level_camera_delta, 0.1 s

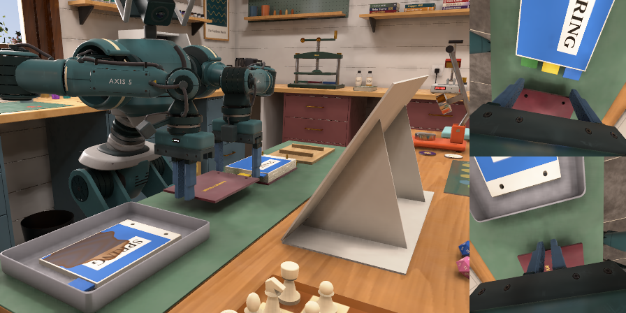R -96 250 730, -1 100 -2, -85 0 52, 14. L 8 250 900, 2 100 2, 85 0 -52, 90. Base. Camera 291, 0 23 97, 100 -1 0

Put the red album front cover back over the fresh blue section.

R505495510502499499499 L496494497497500502499
